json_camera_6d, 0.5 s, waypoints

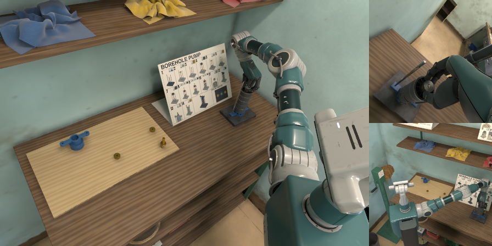R 305 -173 1179, -12 68 72, 70 58 -43, 20, tips 12 29 124, 24 64 125, 6 65 124, -10 40 61, -21 40 55. Base. Camera 886, 12 -68 -72
{"arm": {"position": [0.305, -0.173, 1.179], "rotation": [0.706, -0.453, 0.544, 0.698, 0.576, -0.426], "gripper": 0.020, "thumb": [0.012, 0.029, 0.124], "index": [0.024, 0.064, 0.125], "middle": [0.006, 0.065, 0.124], "ring": [-0.010, 0.040, 0.061], "little": [-0.021, 0.040, 0.055]}, "base": [0.000, 0.000, 0.000]}

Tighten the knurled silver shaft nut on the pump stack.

{"arm": {"position": [0.305, -0.173, 1.179], "rotation": [-0.196, -0.733, 0.652, 0.973, -0.065, 0.220], "gripper": 0.022, "thumb": [0.012, 0.028, 0.124], "index": [0.023, 0.065, 0.125], "middle": [0.006, 0.066, 0.124], "ring": [-0.010, 0.040, 0.062], "little": [-0.020, 0.040, 0.055]}, "base": [0.000, 0.001, 0.000]}
